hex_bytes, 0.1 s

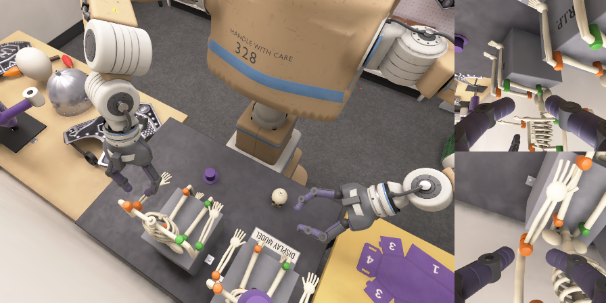R -196 543 227, -6 96 -28, 98 0 -21, 29, tips 0 -23 146, 0 22 146. L 162 580 176, -77 64 -1, 1 0 -100, 28, tips 0 22 146, 0 -22 146. Base. Camera 832, 0 86 51, 100 0 0

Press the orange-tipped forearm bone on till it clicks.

7C37F782B7ED7777EBC538008008008008008007FC7F87FF800800800C80800800800800800800800800800
